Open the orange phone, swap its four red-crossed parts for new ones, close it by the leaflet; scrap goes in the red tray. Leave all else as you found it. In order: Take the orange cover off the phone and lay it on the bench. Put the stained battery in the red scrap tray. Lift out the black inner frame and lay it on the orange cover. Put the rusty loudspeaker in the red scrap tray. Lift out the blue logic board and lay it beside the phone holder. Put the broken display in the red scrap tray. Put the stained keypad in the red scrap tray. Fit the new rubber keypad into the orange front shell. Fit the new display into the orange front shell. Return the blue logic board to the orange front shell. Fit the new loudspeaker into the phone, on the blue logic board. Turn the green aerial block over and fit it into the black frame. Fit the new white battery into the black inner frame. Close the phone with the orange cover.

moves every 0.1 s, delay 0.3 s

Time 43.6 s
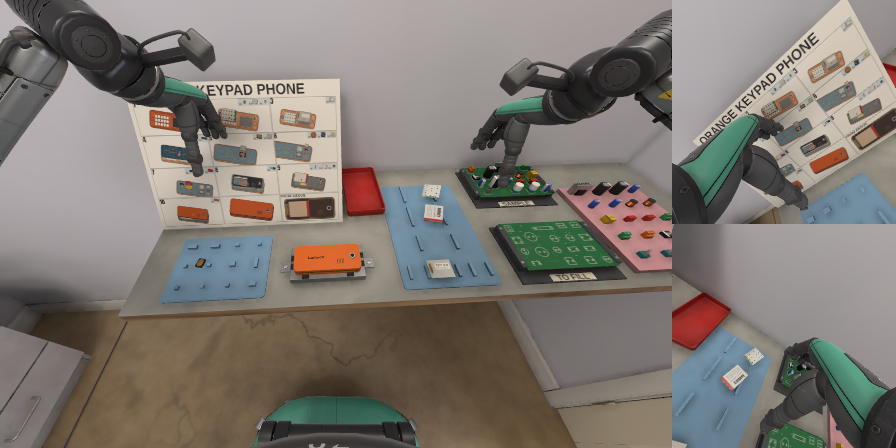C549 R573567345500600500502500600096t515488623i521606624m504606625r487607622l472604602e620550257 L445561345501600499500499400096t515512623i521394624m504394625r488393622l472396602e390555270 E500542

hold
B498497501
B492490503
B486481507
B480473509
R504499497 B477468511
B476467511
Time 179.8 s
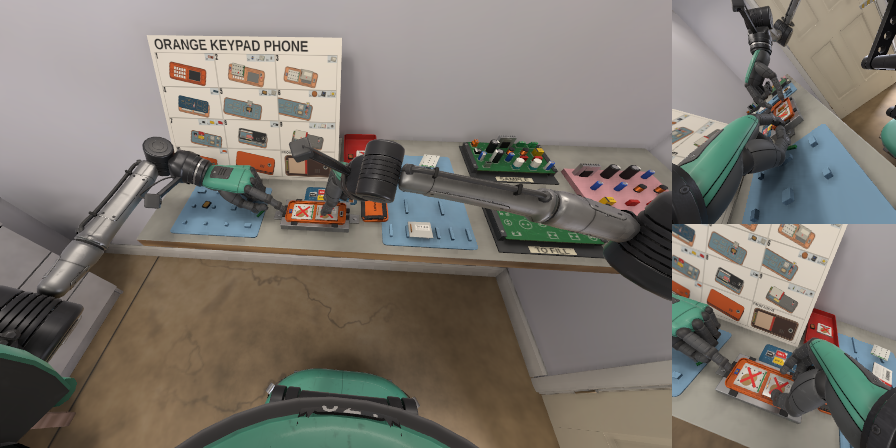C553 R495597335461592501510503600015t515526624i515568625m506544575r490540566l478539560e593555281 L457610341542590497410543508000t533422595i529390621m506460564r491462559l478462555e402578267 E505546

hold
R501501500
hold
hold
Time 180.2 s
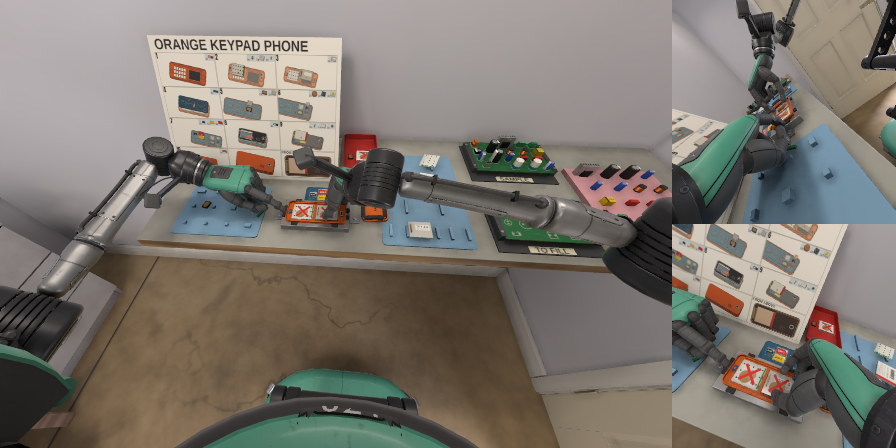C553 R495599335461592501509503600015t515526624i515568625m506544575r490540566l478539560e593556281 L457610341542590497410543508000t533422595i529390621m506460564r491462559l478462555e402578267 E505546

hold
R501501500
R501502500
Li499495497
R502502501
hold
R501502500t500504500i500496500
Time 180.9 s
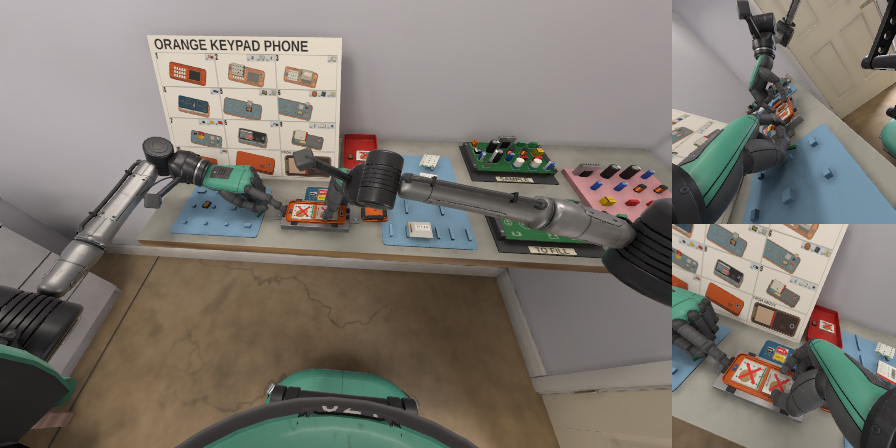C553 R495600335461592501509503600015t515526624i515568625m506544575r490540566l478539560e593557281 L457610341542590497410543508000t533422595i529390621m506460564r491462559l478462555e402578267 E505546

R501501500 Li499494498
Ri500501500
Rt500501500i500498500m500500499
Rt500505499i500494499m500500497r500500497l501500497
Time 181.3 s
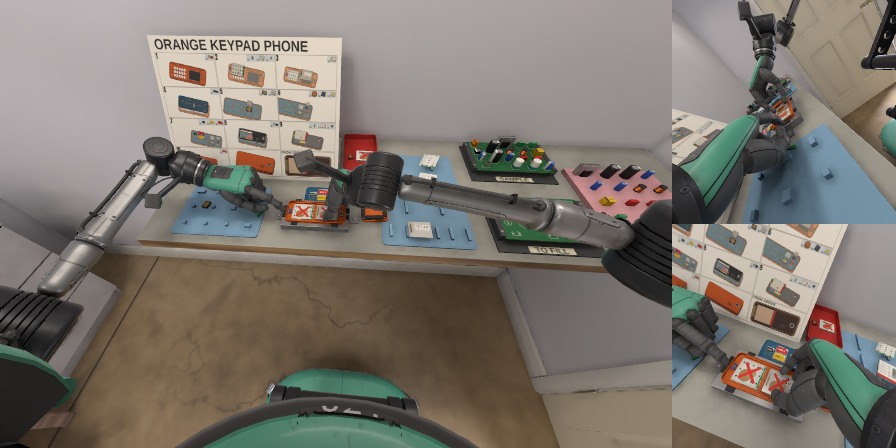C553 R495600335461592501509503600013t515527624i515567625m506544575r490540566l478539560e593557281 L457610341542591497410542508000t533422595i529390620m506460564r491462559l478462555e402578267 E505546

hold
R501502501m500500497r500500497 Li500494499
R501502500500500500500i501494498m500500497r500500497l500500497
Rm500500497r500500497 Li499497499
R501501500m500500497r500500497 Li500495498
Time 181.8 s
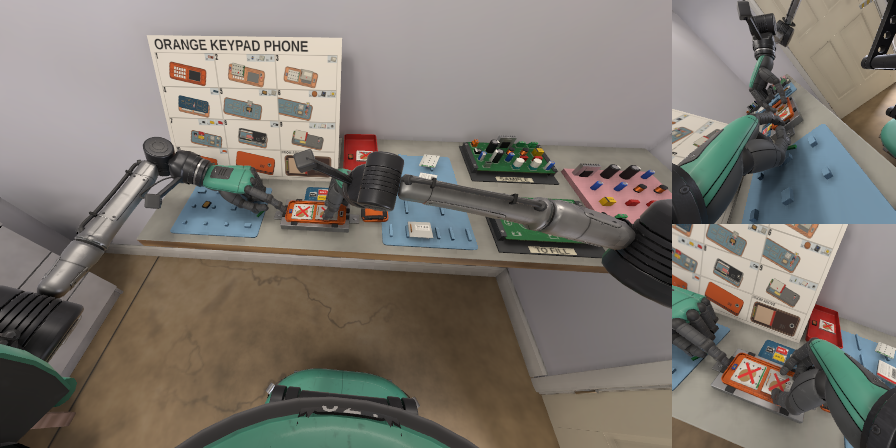C553 R495600335461592502509502600013t515527624i515566626m506544572r490540563l479539557e593557281 L457610341542591497410542508000t533422595i529390621m506460564r491462559l478462555e402578267 E505546

R501501500m500500497r500501498l500501498
hold
Rm500501498r499501499 Li499495498
hold
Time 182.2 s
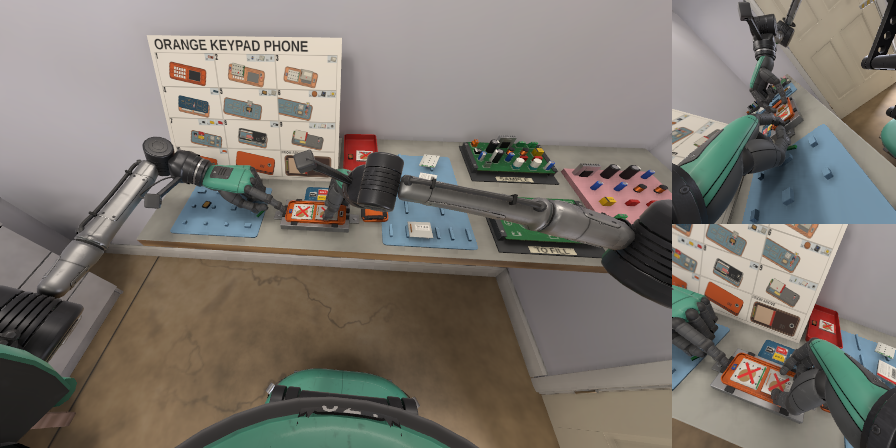C553 R495600335461592502510502600013t515527624i516566625m507544567r490541559l479540554e593557281 L457610341542590497410543508000t533422595i529390622m506460564r491462559l478462555e402578267 E505546

Rr500501499l500501499
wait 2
Rt500504499i500496499
Rl501500501
Rt500503499i500497499m500499501r500500501l501499501
Rm500499502r500500502l500499502
hold
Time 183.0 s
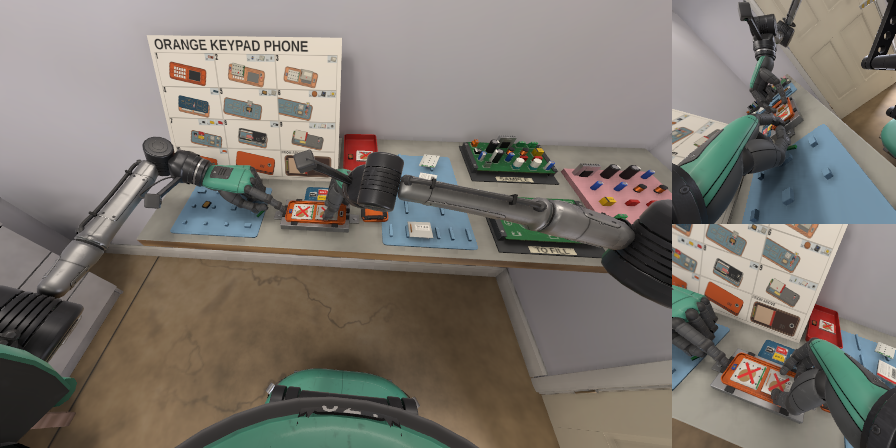C553 R495600335461592502509502600013t515527624i515566625m507545566r490542558l478541553e593557281 L457610341542590497410543508000t533422595i529390621m506460564r491462559l478462555e402578267 E505546

Rt500502500i500497500m500500502
Rr500499501l501500501
Ri500498500
Rm500500501r500500501
R501500500l500500501
Rm500500501
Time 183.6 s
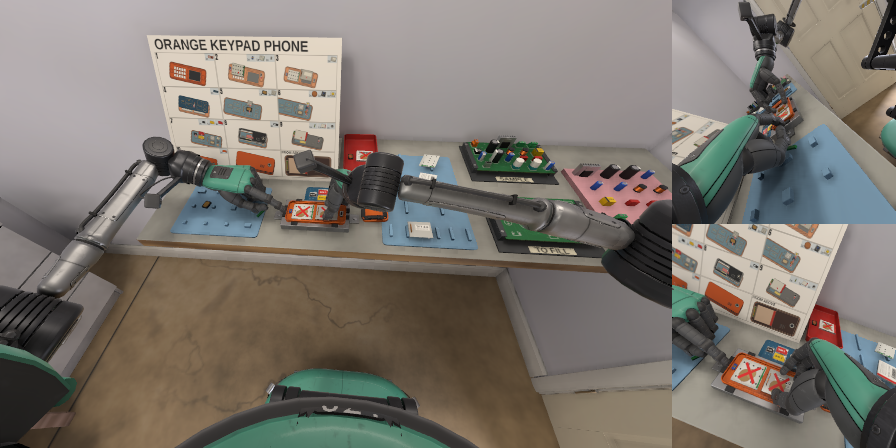C553 R495600335461592502509502600013t515527624i515566625m507544569r490541561l479540555e593557281 L457610341542590497410543508000t533422595i529390621m506460564r491462559l478462555e402578267 E505546

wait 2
Rr500500501
R501499501
hold
R501498500
Rm500500501 Li500495498
R501498501
R501497501
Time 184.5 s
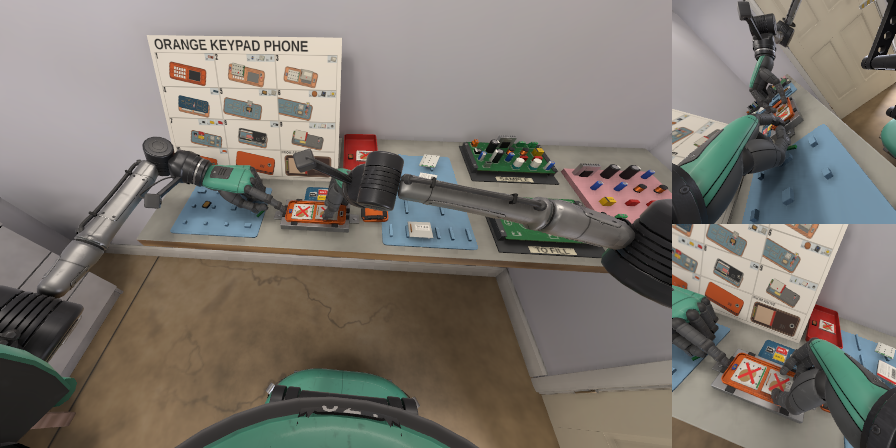C553 R495600335461592501509502600012t515527624i515566625m507544569r491541562l479540556e593557281 L457610341542590497410543508000t533422595i529390621m506460564r491462559l478462555e402578267 E505546

hold
hold
hold
R506490505
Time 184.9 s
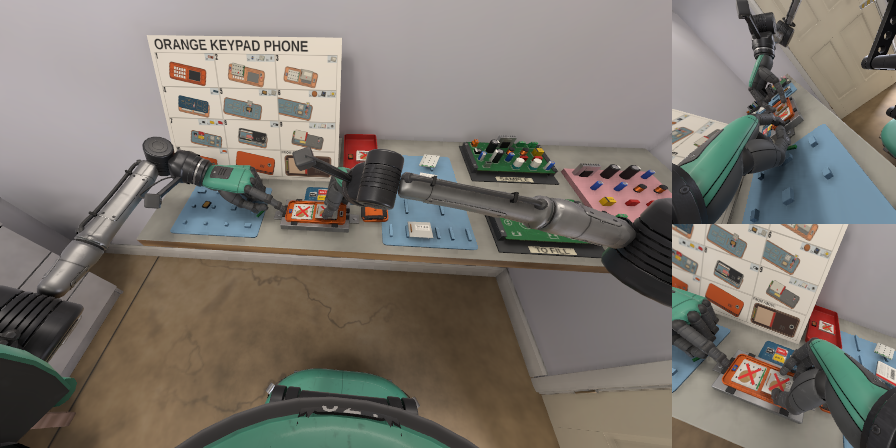C553 R495599335461592502509502600012t515527624i515566625m507544570r491541562l479540556e593556281 L457610341542590497410543508000t533422595i529390621m506460564r491462559l478462555e402578267 E505546

R512482511 Li499495498
R523484522
R531492532
R534496540e511490496
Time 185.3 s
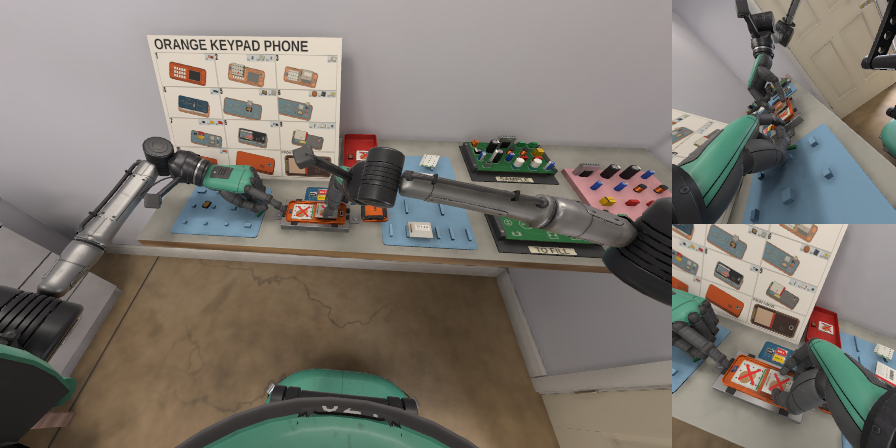C553 R496596336461592502509502600012t515527624i515566625m507544570r491541562l479540556e594555281 L457610341543590497410543508000t533422595i529390621m506460564r491462559l478462555e402578267 E505546

R532498544e505491500
R524498548e495494506
R515500551e484496513
R506500554e474496518
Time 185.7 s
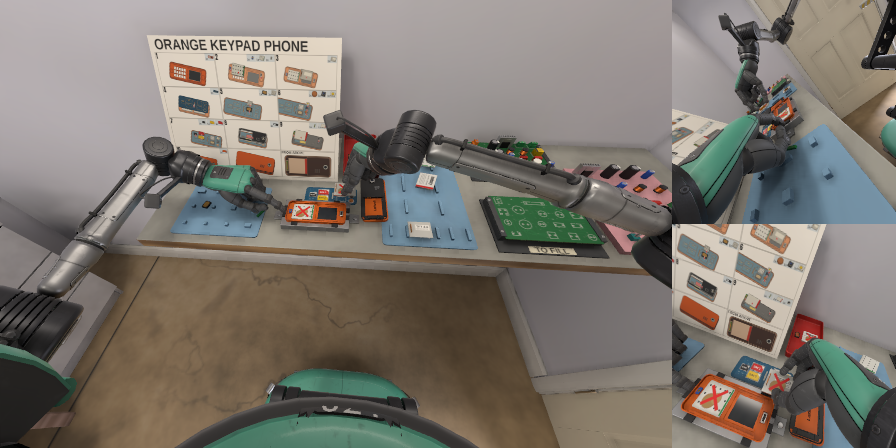C553 R509592351461592501509502600012t515528624i515566625m507544570r491541562l479540556e598551279 L457610341542590497410543508000t533422595i529390621m506460564r491462559l478462555e401578267 E505546

R501501555e466496520
R499501556e459494520
R499502554
R499507547
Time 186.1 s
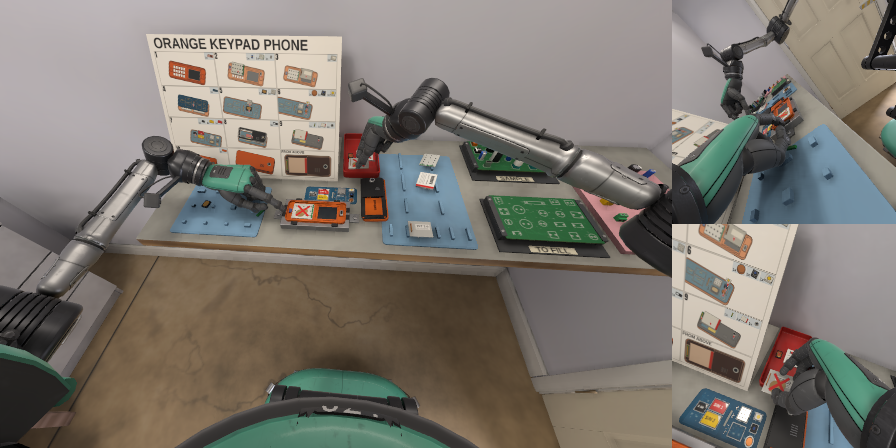C553 R514592373461592501509503600012t515528624i515566625m507544570r491541562l479540556e588548286 L457610340543590497410543508000t533422595i529390621m506460564r491462559l478462555e401578267 E505546

R499513538501501500500
R499517525
R499518514
R500513506
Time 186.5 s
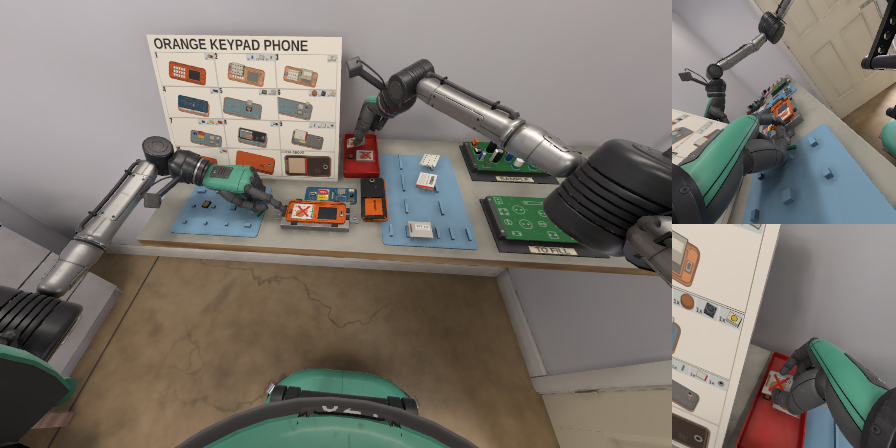C553 R514596396461592500509503600012t515528624i515566625m507544570r491541562l479540556e566547294 L457610340542591497410543508000t533422595i529390621m506460564r491462559l478462555e401578267 E505546

hold
hold
hold
hold
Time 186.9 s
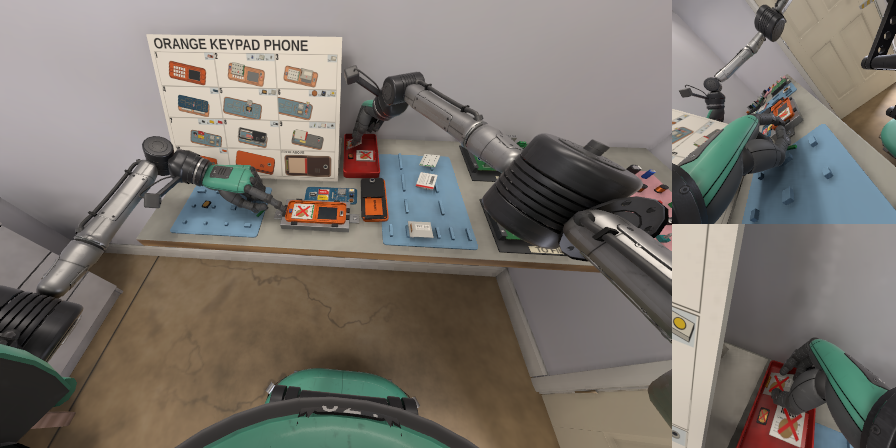C553 R514600399461592501510503599012t515528624i515566625m507544570r491541562l479540556e557547294 L457610340542590497410543508000t533422595i529390621m506460564r491462559l478462555e402578267 E505546

R501503500
R501504501
R501505501
R501505500
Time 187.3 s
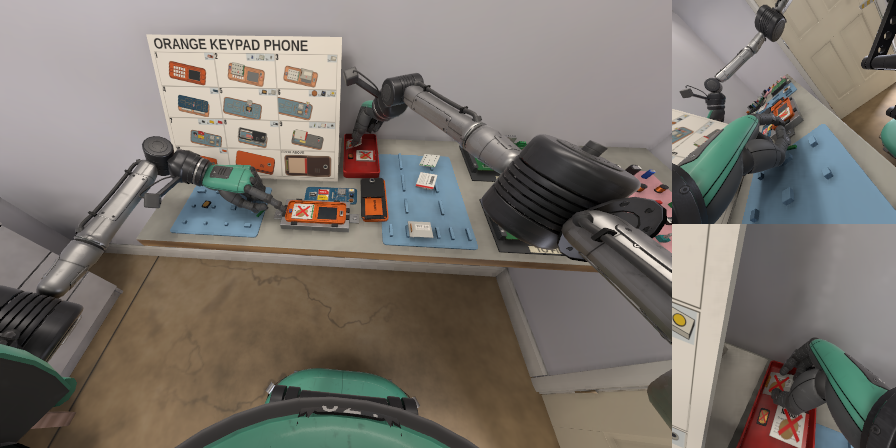C553 R513601399461592502510502599012t515528624i515566625m507544570r491541562l479540556e557547294 L457610340542590497410543508000t533422595i529390621m506460564r491462559l478462555e401578267 E505546

R502506500
R502505501
R501505501
R500505500
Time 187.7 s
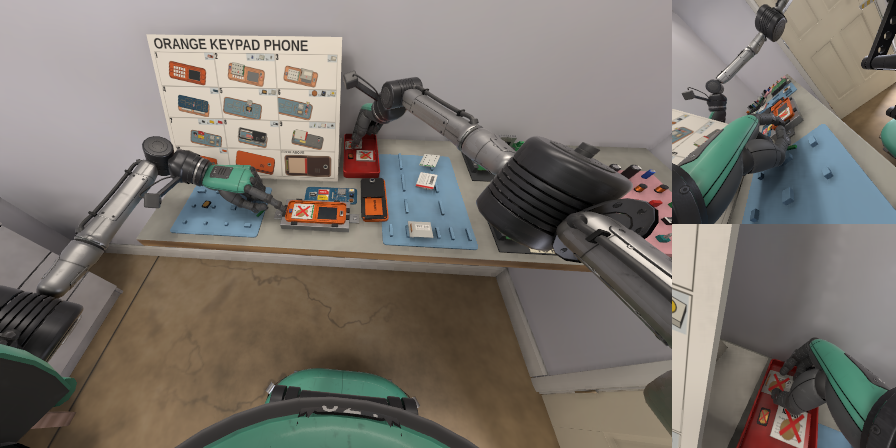C553 R513603399462592501510503599012t515528624i515566625m507544570r491541562l479540556e556548294 L457610340542590497410543508000t533422595i529390621m506460564r491462559l478462555e402578267 E505546

R501500500
hold
hold
hold
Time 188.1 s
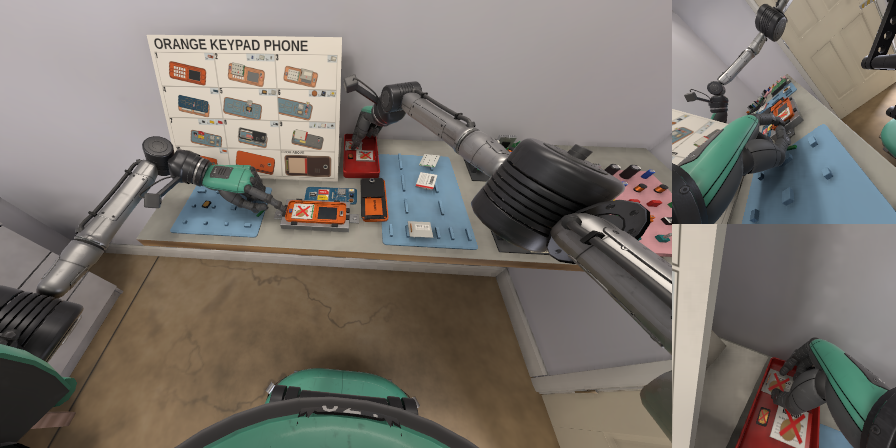C553 R514604400461592502510502599012t515527624i515565625m507544570r491541562l479540556e555548294 L457610341542591497410543508000t533422595i528390621m506460564r491462559l478462555e401578267 E505546

hold
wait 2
R500502499500500501500
hold
R501503500
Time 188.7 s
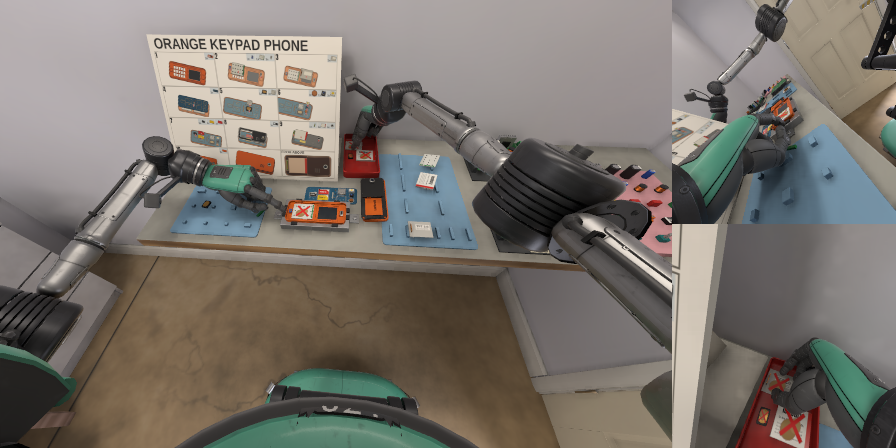C553 R514604400462592502510502599012t515527624i515566625m507544570r491541562l479540556e555548294 L457610340542590497410543508000t533422595i529390621m506460564r491462559l478462555e401578267 E505546

R501500500
R501500500
L505503500
Li500495499
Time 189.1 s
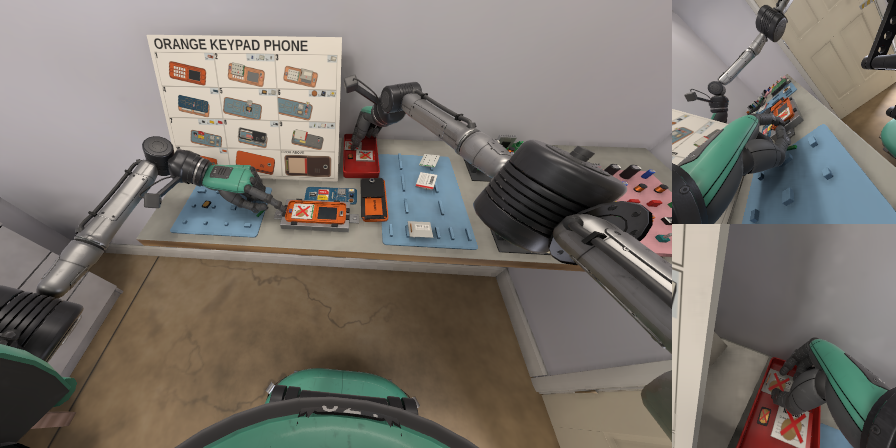C553 R513604400461592502510502599012t515527624i515566625m507544570r491541562l479540556e556548294 L457610341542590497410543508000t533422595i529390621m506460564r491462559l478462555e401578267 E505546

hold
hold
hold
Rt500500499i500501500m500500502r500499501l500500501 Li500494497
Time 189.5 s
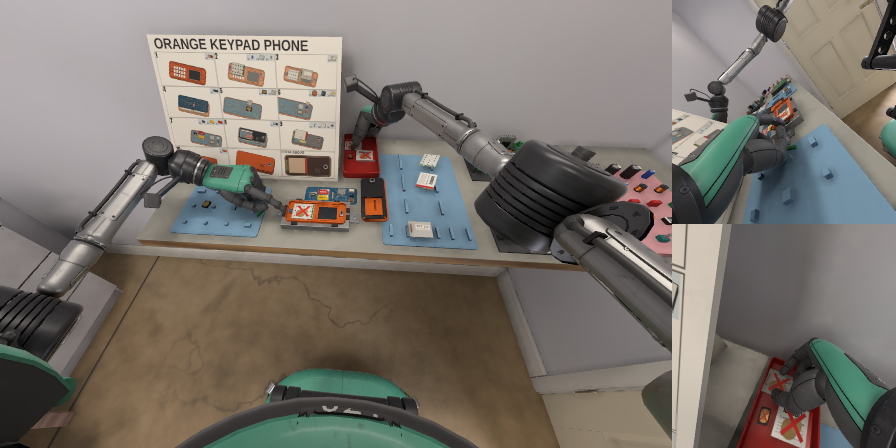C553 R513604400461592502510502599012t515527624i515566625m507544570r491541562l479540556e556548294 L457610341543590497410543508000t533422595i529390622m506460564r491462559l478462555e402578267 E505546

R501499500t500499500i500502500r499500502l500500502
R501497499t500498500m500500502 Li500493497
R502491498m499500502r500500502l500500502 L504503500i500493497
R502483495m499500502
R502480487t500499500i499501500l500499501 L505503499
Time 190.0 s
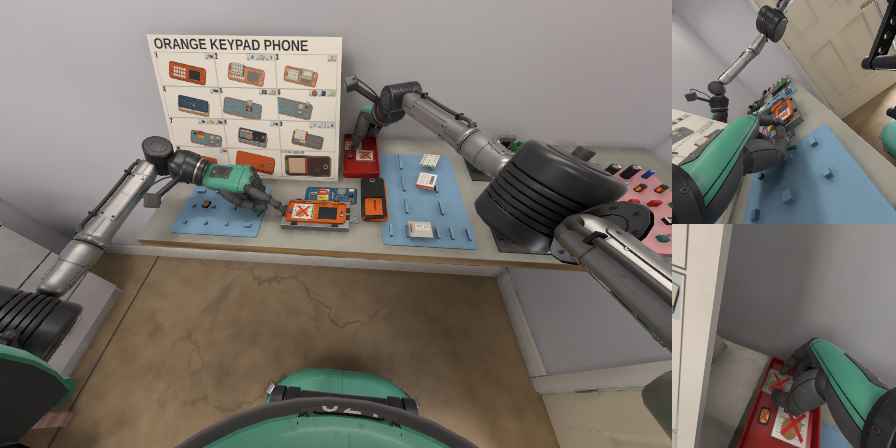C553 R513603399461592502510502599013t515527624i515567625m507543572r490541564l478540558e557548294 L457610340543590497410543508000t533422595i529390622m506460564r491462559l478462555e401578267 E505546

R503484475m500500501r500499501 Li499494497
R503490464 Li499493496
R503495455
R503499449499500500500l501500500e545504482 L505503500i500495497
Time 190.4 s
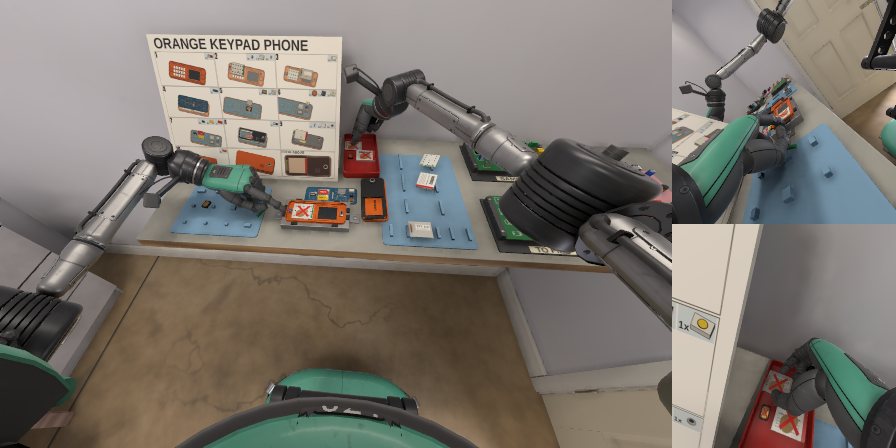C553 R513596395461592502510502599015t515526624i515568625m506543574r490541565l478540559e570548292 L457610340543590497410543508000t533422595i529389622m506460564r491462559l478462555e401578266 E505546

R502500447e540502481
R499500447e533503481 Li500496498
R493501449e524504484 Li500494498
R485501452e514504489
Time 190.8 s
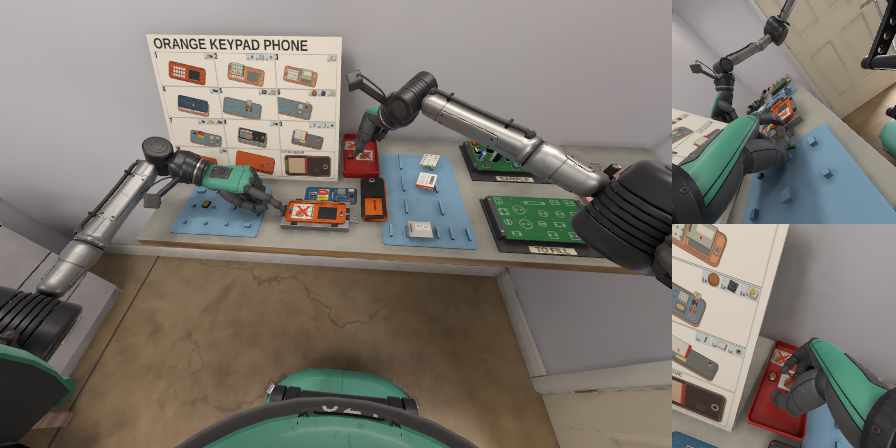C553 R514594376461592503511501599016t515525624i515569625m506543574r490540566l479539559e590550285 L457610340542591497410542508000t533422595i529390620m506460564r491462559l478462555e401578267 E505546

R474502457e501506497
R465502463e489507505 Li499495498
R459502469e480507511 Li499497499
R457502474e474507513
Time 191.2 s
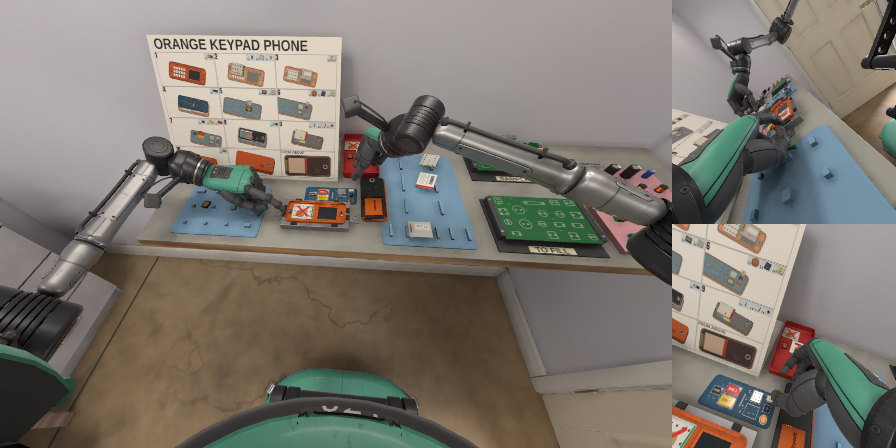C553 R507594352461592503511501599016t515525624i515569625m506543574r490540566l479539559e596553280 L457610341542591497410542508000t533422595i529390621m506460564r491462559l478462555e401578267 E505546

R460502477e473507512 Li500495499
R466502480500500500500e475505509
R476503486 L505503500i499497499
R486503492 Li499496499
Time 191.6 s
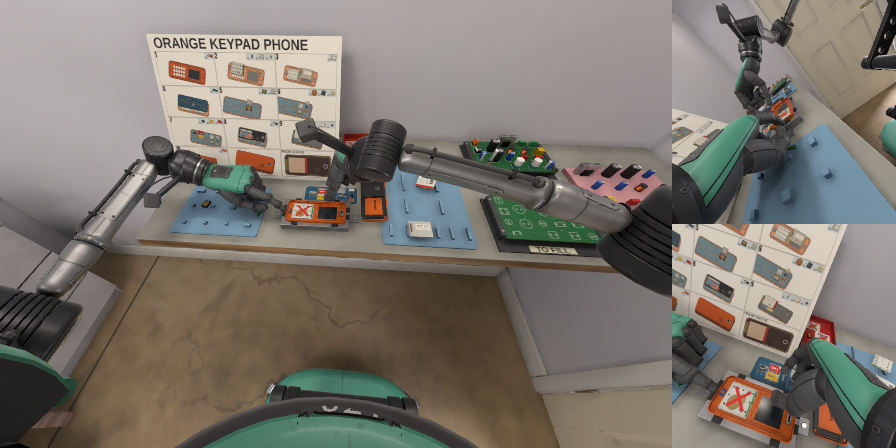C553 R489594340461592502510502599016t515525624i515569625m506543574r490540566l479539559e587555285 L457610340542591497410543508000t533422595i529390621m506460564r491462559l478462555e401578267 E505546

R495503496 Li499496499
R499501499
Li499495498
Li499496498
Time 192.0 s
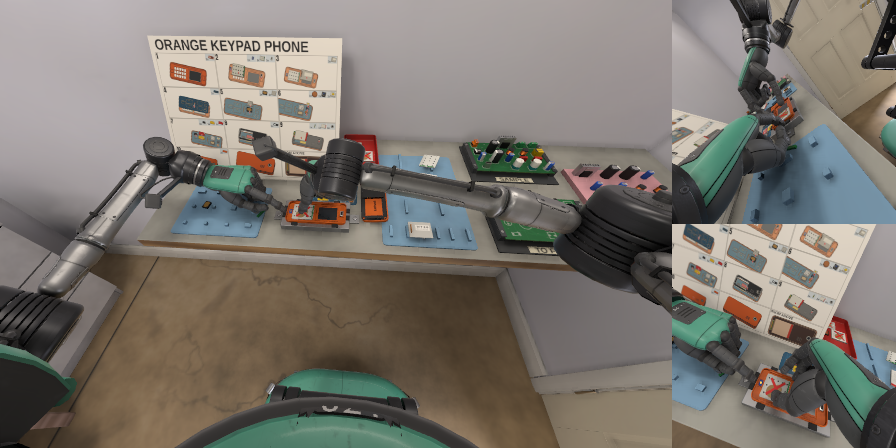C553 R482596336461592502511502599016t515525624i515569625m506543574r490540566l479539559e581557287 L457610341543590497410543508000t533422595i529391622m506460564r491462559l478462555e402578267 E505546

hold
Li499495498
R501500500
hold
Li499495498
hold
R501501501
R502505501
R502508500
R502507500
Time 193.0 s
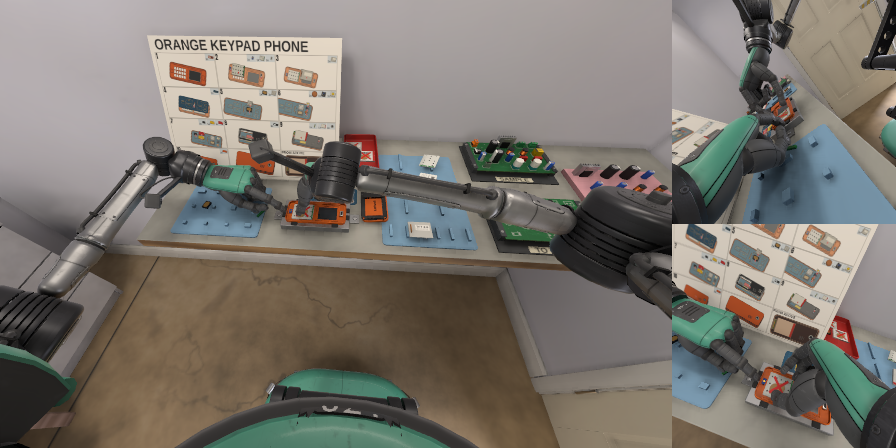C553 R481596336461592502510502599016t515525624i515569625m506543574r490540566l479539559e581558287 L457610341543590497410543508000t533422595i529390621m506460564r491462559l478462555e402578267 E505546

R502505501 Li499495498
hold
R501501500
hold
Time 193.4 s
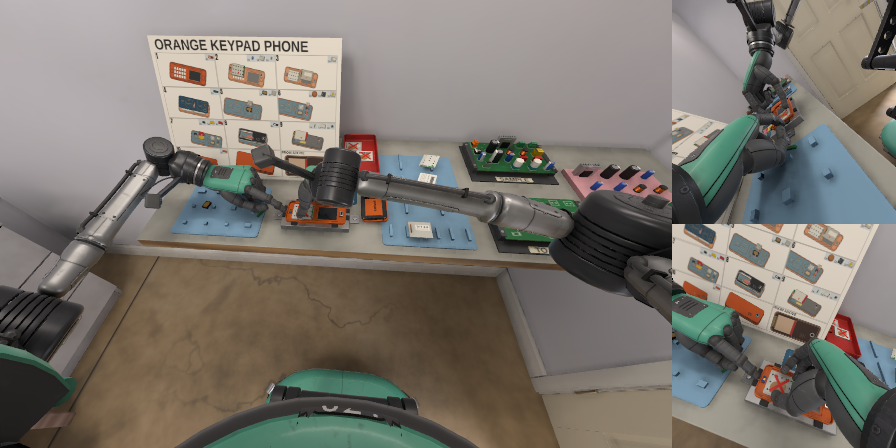C553 R481599336461592502510502599016t515525624i515569625m506543574r490540566l479539559e581559286 L457610341543590497410543508000t533422595i529390621m506460564r491462559l478462555e402578267 E505546

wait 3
R501501501 Li499494498
R501502501
R501502500
R502502500i500501500
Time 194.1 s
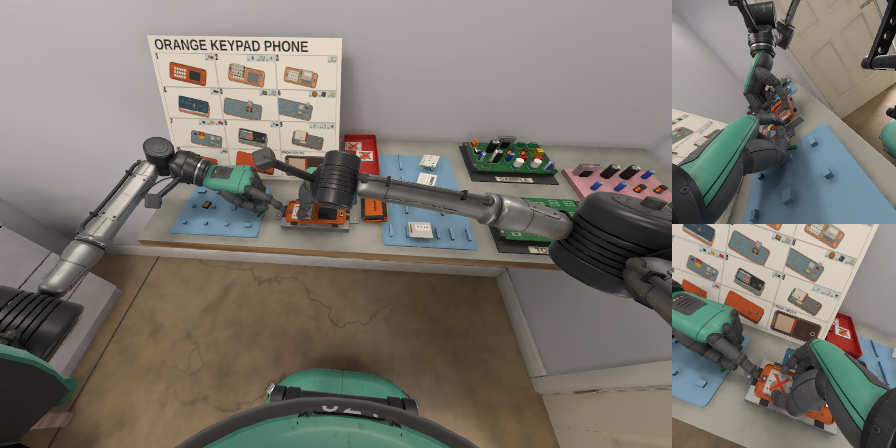C553 R481600336461592502510502599016t515525624i515568625m506543574r490540566l479539559e581559286 L457610341543590497410543508000t533422595i529390621m506460564r491462559l478462555e402578267 E505546

Rt500503500i500498500
Rt500504500i500496500
R501501501t500504500
Rt500499500i500496500
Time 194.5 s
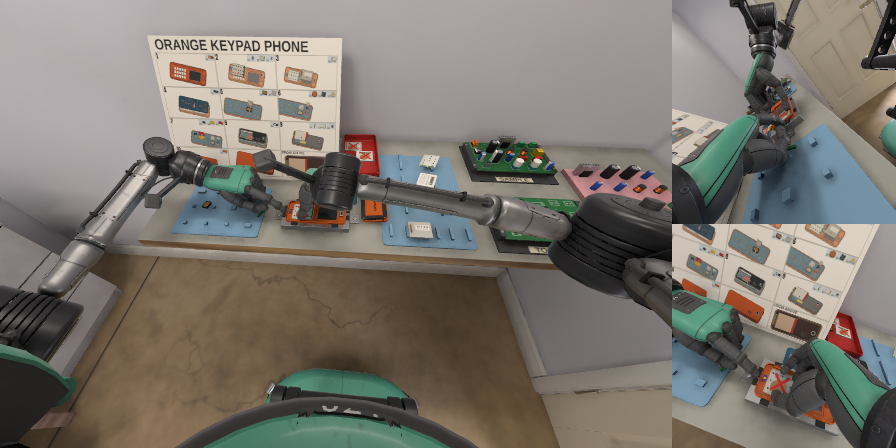C553 R482600336461592502510502599015t515526624i515567625m506543574r490540566l479539559e581559286 L457610341543590497410543508000t533422595i529390622m506460564r491462559l478462555e402578267 E505546

R501502500t500504499i500497499
Rt501507498i501494498m500500497r500500497l500500498
hold
R501501500m500500497r500500497l500500497 Li499494497
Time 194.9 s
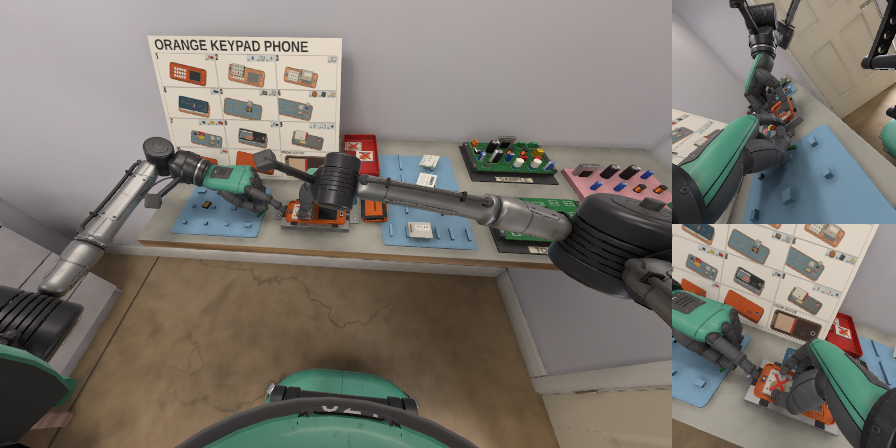C553 R482600336461592502510502599014t515526624i515566625m506543574r490540566l479539559e581559286 L457610341543590497410543508000t533422595i529390622m506460564r491462559l478462555e402578267 E505546

Rm500500497r500500497
Rm500500497r500500497l501501498
Rm500500497r500500497l501501498
R501502500 Li499495498
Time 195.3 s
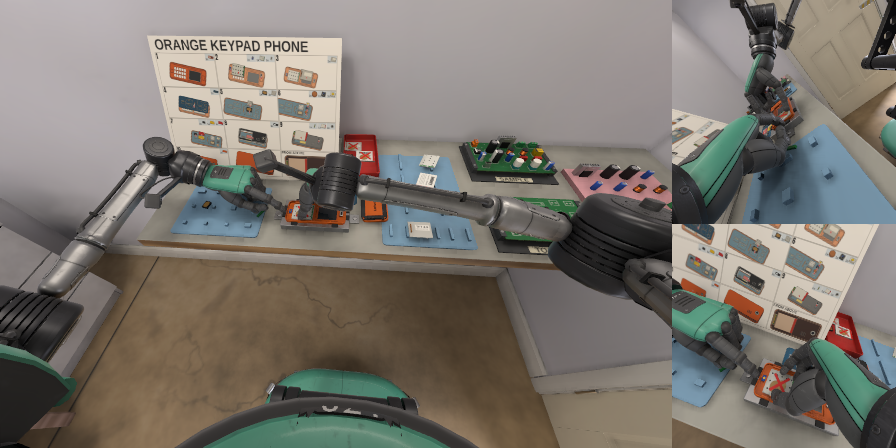C553 R482600336461592502510502599013t515526624i515566625m506543570r490540562l479539556e581559286 L457610341542590497410543508000t533422595i529390621m506460564r491462559l478462555e402578267 E505546

Rm500500497r500501498l500501498 Li499496498
Li499496499
Li500494498
Rm500501499r499501499
Li499496499
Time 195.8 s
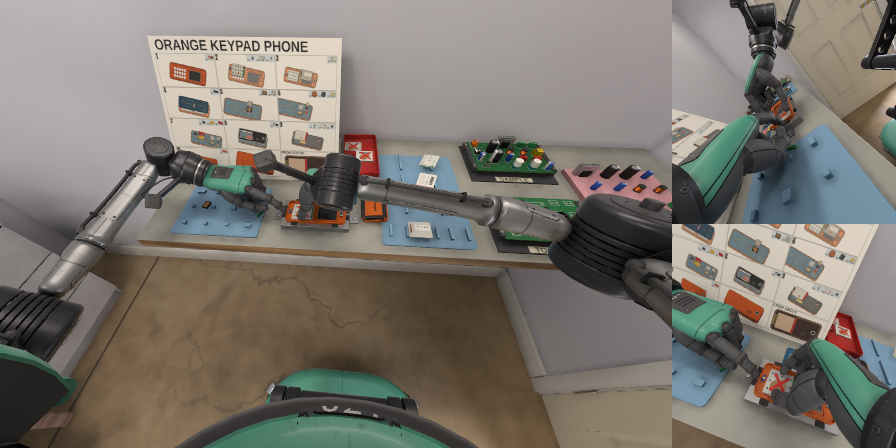C553 R482600336461592502510502599013t515527624i515566625m506543566r490541559l479541553e581559286 L457610341542590497410543508000t533422595i529390621m506460564r491462559l478462555e402578267 E505546

hold
Li499496499
Rt500506499i500496499m500500501r500501500 Li499495499
Rt500505499m500500502r500501501
Rr500500501l500499501
Rt500504500i500497500m500500502r500500502 Li500494497
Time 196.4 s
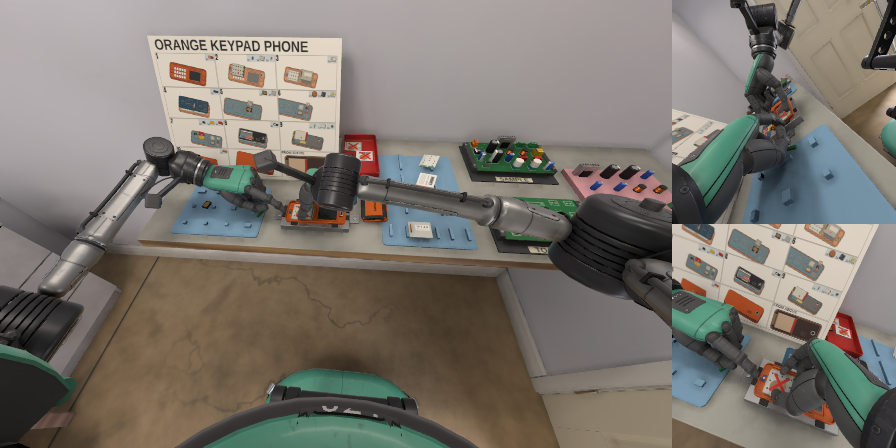C553 R482600336461592502510502599014t515527624i515566625m506544565r490541558l479541553e581559286 L457610341543590497410543508000t533422595i529391622m506460564r491462559l478462555e402578267 E505546

Rm500500502l500499502
hold
R501501501m500500502r500500501
Rl501500501
Rt500503499
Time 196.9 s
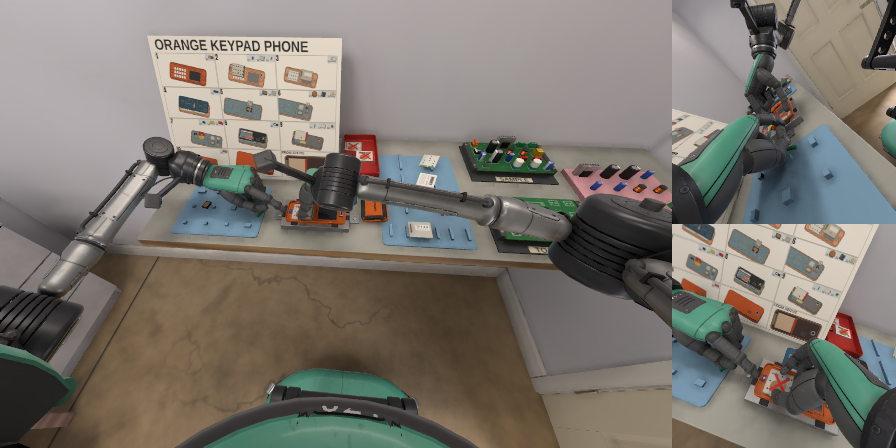C553 R482600336461592502510502599013t515527625i515566625m506544568r490541560l478540555e581559286 L457610341543590497410543508000t533422595i529390621m506460564r491462559l478462555e402578267 E505546

R501501500
Rm500500501r500500501
R501500500
hold
hold
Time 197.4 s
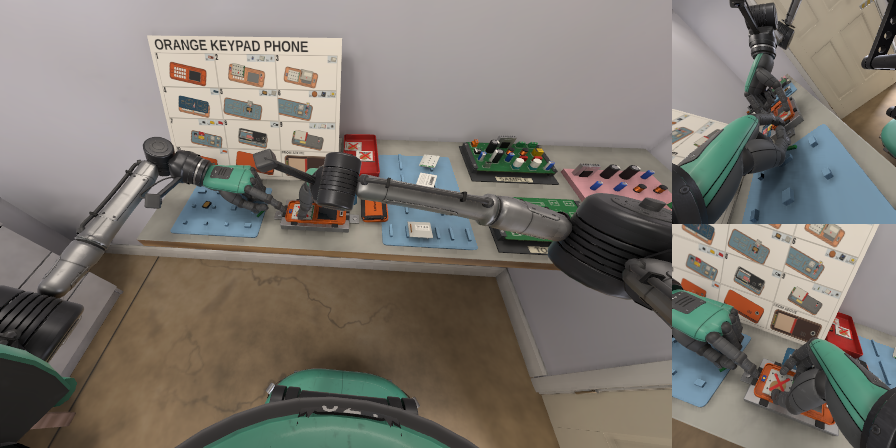C553 R482600336461592502510502599013t515527625i515566625m506544569r490541561l479540556e581559286 L457610341543590497410543508000t533422595i529390621m506460564r491462559l478462555e402578267 E505546

hold
R501499501 Li499494498
hold
R501498500
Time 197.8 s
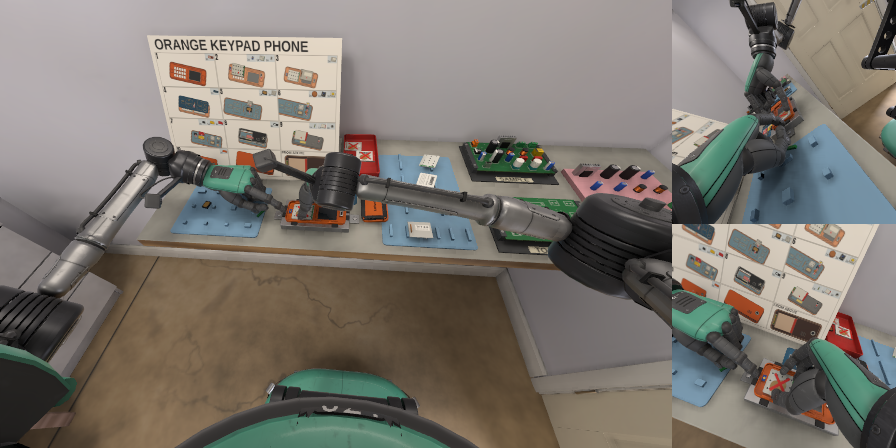C553 R482600336461592502510502599013t515527625i515566626m506544570r490541562l479540556e581559286 L457610341543590497410543508000t533422595i529390621m506460564r491462559l478462555e402578267 E505546

R501497500
R501497501
hold
hold
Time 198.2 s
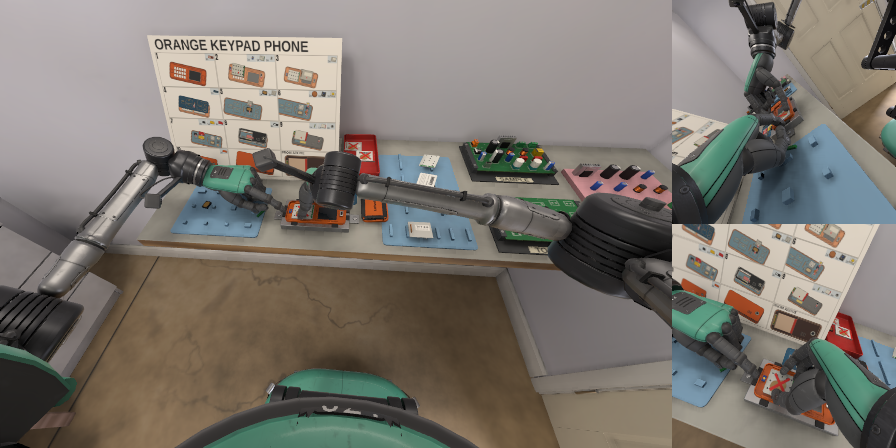C553 R481600335461592502510502599013t515527624i515567626m506544570r490541562l479540556e581559286 L457610341543590497410543508000t533422595i529390622m506460564r491462559l478462555e402578267 E505546

hold
R507490503 L504503500
R515482507
R528484515 L503503500
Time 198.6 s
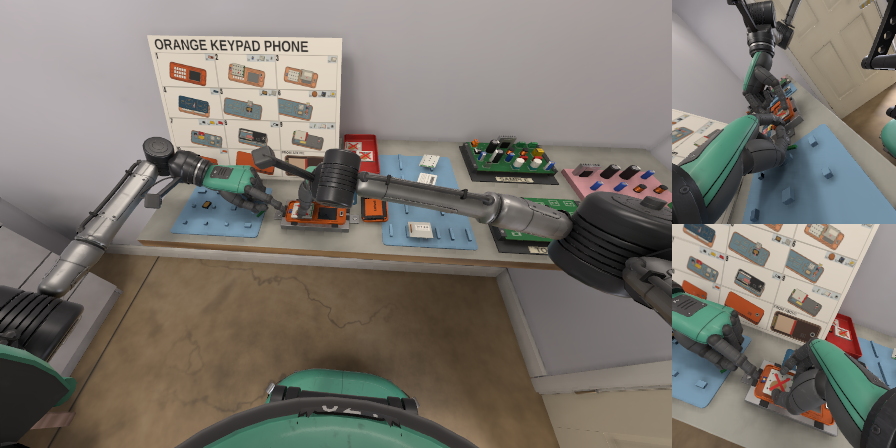C553 R481599336461592502510502599013t515527624i515567626m506544570r490541562l479540556e581559286 L457610341543590497410543508000t533422595i529390622m506460564r491462559l478462555e402578267 E505546

R539492522 L502503500i499495497
R545496526e529490489 L502503500
R546498528 L502502500
R544498532 L501502500
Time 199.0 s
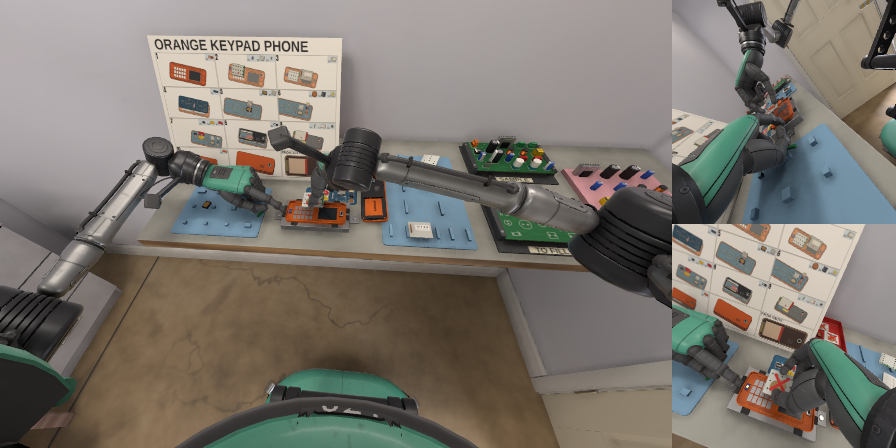C553 R492593342461592502510502599013t515527624i515567626m506544570r490541562l479540556e588556284 L456610341542591497410542508000t533422595i529388621m506460564r491462559l478462555e401578267 E505546

R539499536 L500501500
R525501544 L499501500i499500500
R511503549e482495514 L499501500i499501501
R501509546500500500500 L498501501
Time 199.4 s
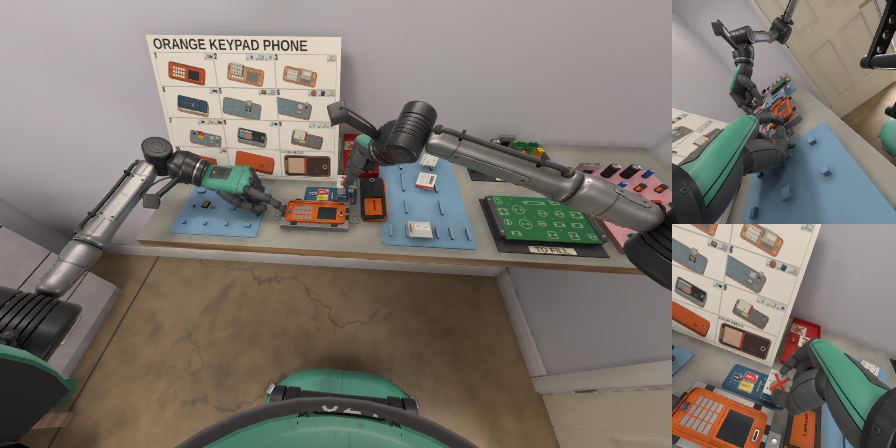C553 R512592358461592502510502599013t515527624i515567626m506544570r490541562l479540556e597552280 L456610340542591497409542508000t533422595i528387619m506460564r491462559l478462555e401578267 E505546

R497515538 L498501501i500502501
R497518524 L498501500i500501501
R498517512 L497500500
R499511504 L495500500i500503502
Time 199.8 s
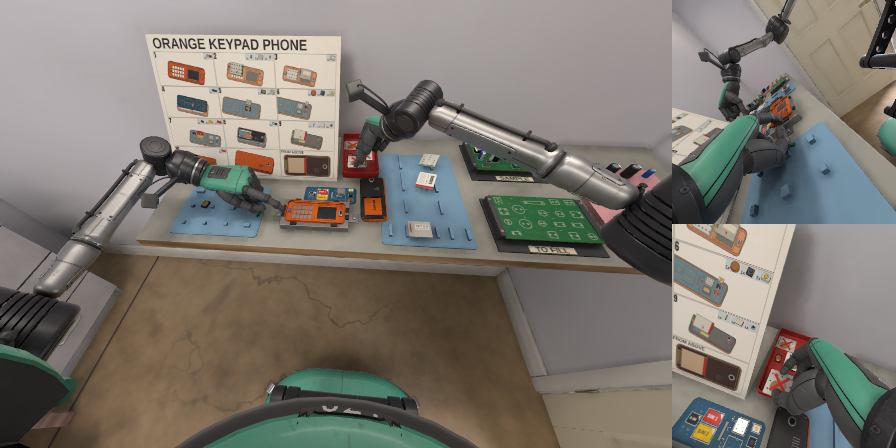C553 R513596374461592501510503599013t515527624i515567626m506544570r490541562l479540556e587552285 L455610340541591497409541508000t533422595i529385619m506460564r491462559l478462555e401578266 E505546

L494500500i500505502
L494499500i500506503
R499500499 L495497500i500505502
L494490500i500502501
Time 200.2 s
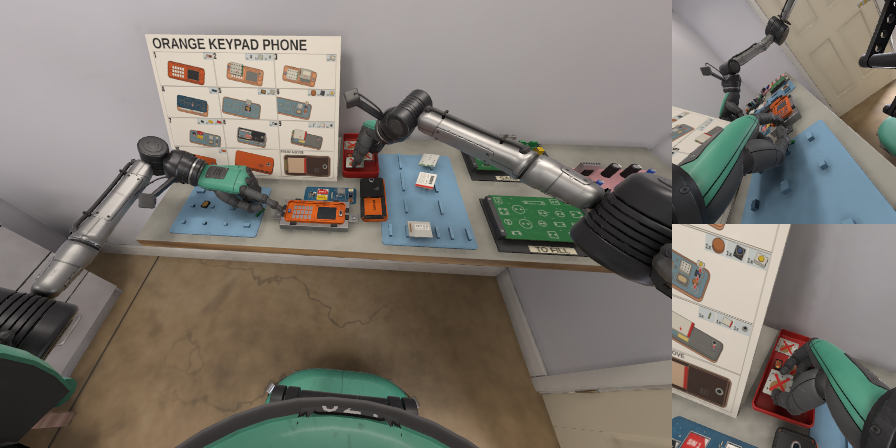C553 R513601377461592502510502599013t515527624i515567626m506544570r490541562l479540556e584553286 L453610340541591497409541508000t533422595i529387620m506460564r491462559l478462555e400577266 E505546

L492482500
L489477501
L487474501
L484472501
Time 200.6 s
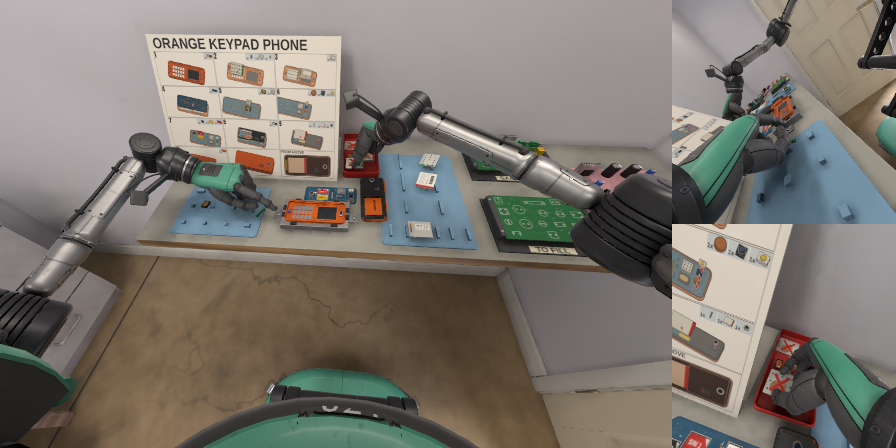C553 R512601377461592502510502599013t515527624i515567626m506544570r490541562l479540556e584553286 L450606341541591497409541508000t533422595i529390622m506460564r491462559l478462555e398576266 E505546

L482473500
L485477500
L489483500
L494490501
